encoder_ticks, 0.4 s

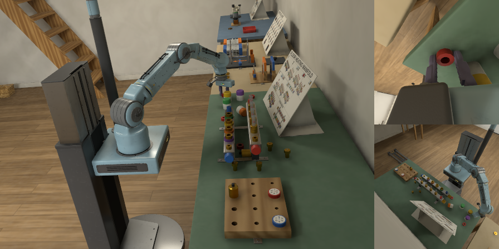R joints -58 62 -7 57 -13 72 -28, 444 557 835, -1 0 -100, 86 -51 -1, 31. Torso joints 488. Base. Camera 538 -1336 1591, -15 89 -44, 99 11 -11
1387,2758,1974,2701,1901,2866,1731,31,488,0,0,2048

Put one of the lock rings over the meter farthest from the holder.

1387,2744,1973,2699,1894,2886,1724,0,488,0,0,2048
